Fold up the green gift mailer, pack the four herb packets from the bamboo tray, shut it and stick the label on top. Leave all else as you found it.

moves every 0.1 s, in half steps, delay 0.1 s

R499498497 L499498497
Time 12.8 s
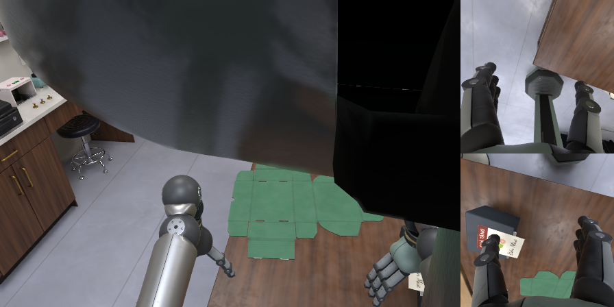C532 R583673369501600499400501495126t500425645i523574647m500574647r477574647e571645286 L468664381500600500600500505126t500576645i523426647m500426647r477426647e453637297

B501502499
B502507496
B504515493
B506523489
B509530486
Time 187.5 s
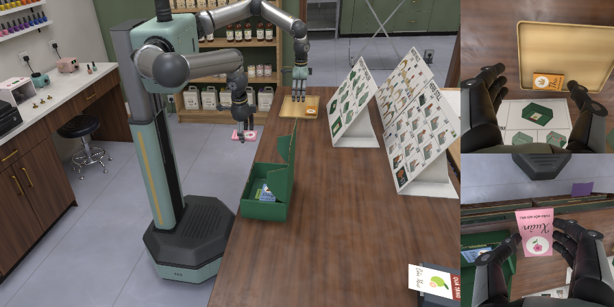C532 R500668550504598517523483596051t500464645i523533646m500533647r477533646e452577484 L578681658499600500528500596104t500562645i523440647m500440647r477440647e529580706

L529546506
hold
L497498501
L497498501501500498500
L499498502
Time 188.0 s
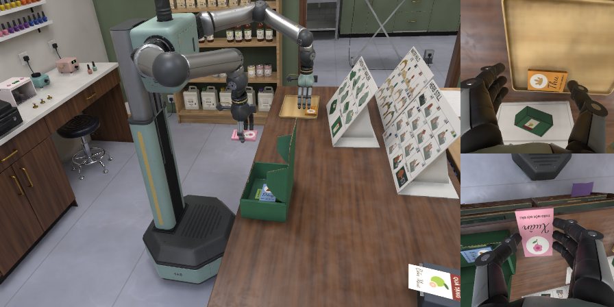C532 R500668550504598517523483596051t500464645i523533646m500533647r477533646e452577484 L582687658500600500529500596104t500562645i523440647m500440647r477440647e531584703

L501502503t500499500
L514512511
L527524517
L535530519
L532532520
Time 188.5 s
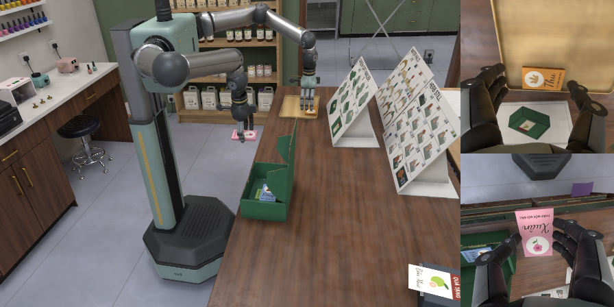C532 R500668550504598517523483596051t500464645i523533646m500533647r477533646e452577484 L587692661500600500529500596103t500561645i523440647m500440647r477440647e532588699

L519534512
L504536505
L497530501
Rt500514497i500494500r500493498 L497520501
hold
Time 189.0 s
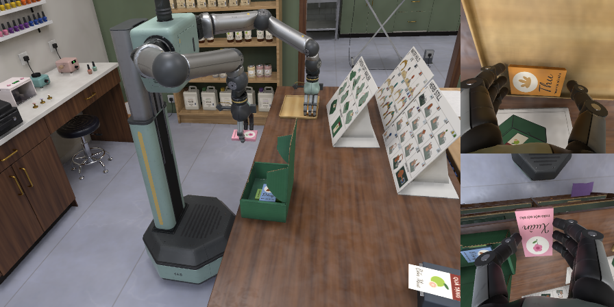C532 R500668550504598517523483596051t500464645i523533646m500533647r477533646e452577484 L590700662500600500529500596103t500561645i523440647m500440647r477440647e533593696

hold
hold
Lt500497500i500503500m500503500r500503500
Lt500493500i500506500m500507500r500507500
Lt500490500i500510500m500510500r500505500
Lt500497500i500505500m500505500r500505500
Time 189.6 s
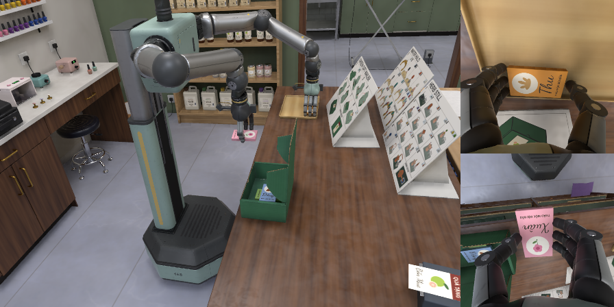C532 R500668550504598517523483596051t500464645i523533647m500533647r477533646e452577484 L590701662500600500529500596093t500556645i523445647m500445647r477445647e533594696

Lt500504500i500505500m500501500r500505500
Lt500501500i500501500m500501500r500501500
Lt500494501i500503500m500504500r500502500
L497500501t500488501i500506501m500507501r500505501
Lt500487501i500507501m500507501r500507501
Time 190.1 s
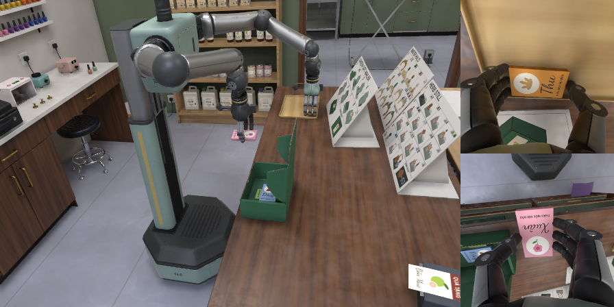C532 R500668550504598517523483596051t500464645i523533647m500533647r477533646e452577484 L590701663500600500528500596091t500556645i523447647m500447646r477447646e533594696

Lt500486500i500510500m500510500r500510500
Lr500509500
hold
Lt500486500
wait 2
L498482503
L496460502
L497432498
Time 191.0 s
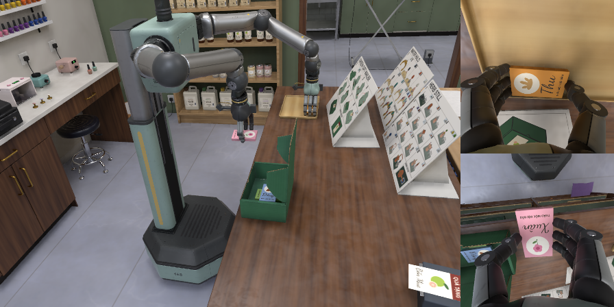C532 R500669550504598517523483596051t500464645i523533647m500533647r477533646e452577484 L590698663500600500528500596089t500556645i523449646m500449646r477449647e532591698

L488414497
L455424493497498501500e486452538
L420446488494498501500t500487500i500507500m500507500r500506500e476462561
L404458487493498503500e474474561
L405460486493498503500t500487501
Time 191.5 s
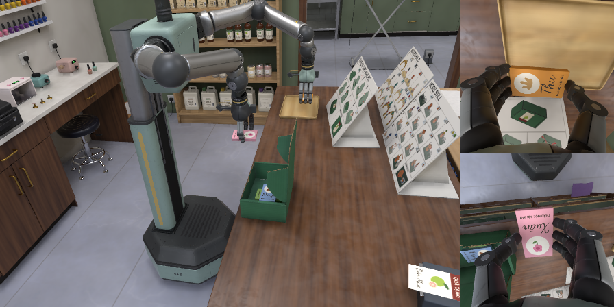C532 R500668550504598517523482596051t500464645i523533647m500533647r477533646e452577484 L578681661500600498528502596090t500556645i523449646m500449646r477449647e527580711

L406460484493498503500
L405460486493498503500t500488501
L402468486492500505500
L401478485491498504500
L399484484491498504500i500506500m500506500r500505500e475498536
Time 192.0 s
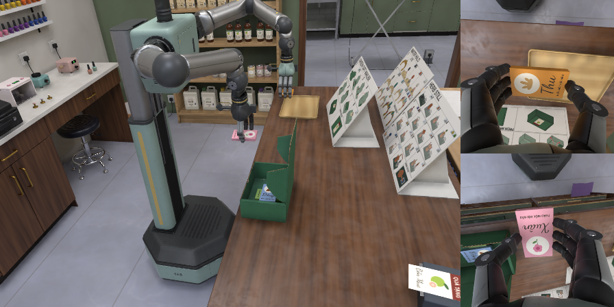C532 R500668550504598517523483596051t500464645i523533647m500533647r477533646e452577484 L553671657499600491526509596090t500557645i523449646m500449646r477449646e519578726

L399484484491498504500t500488501
L400482483491498504500
L405484486492498505500
L441490492
hold
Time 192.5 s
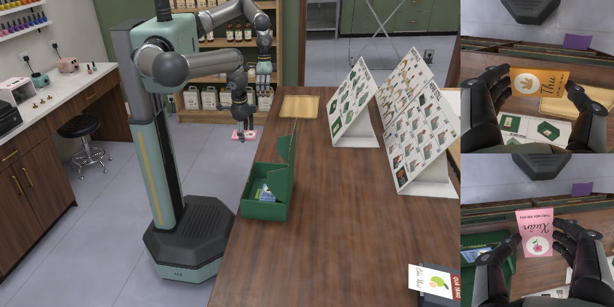C532 R500668550504598517523483596051t500464645i523533647m500533647r477533646e452577484 L528667653497599484524516596090t500557645i523449646m500449646r477449646e513579733

L498500499
L500500500499500502500
hold
B500499500
B499493499
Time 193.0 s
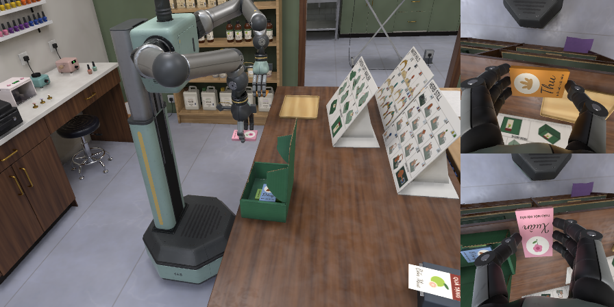C532 R500669550504598517523483596051t500464645i523533647m500533647r477533646e452577484 L526667653496599483524517596090t500557645i523449646m500449646r477449646e513579734

B498480499
B497466499
B496455498
B495446497
B495442497
